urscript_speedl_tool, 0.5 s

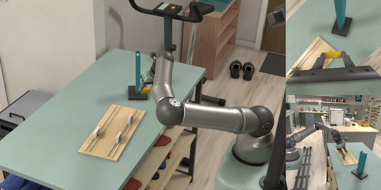R 30 1048 1694, -33 87 38, 89 14 44, 53. Base. Camera 1192, 1 54 84, 100 -1 0

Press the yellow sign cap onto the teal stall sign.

speedl(in_tool([0.251, 0.018, -0.107, 0.32, -0.24, -1.07]), a=5)
rq_move(155)
set_base([0.000, 0.000, 0.000])
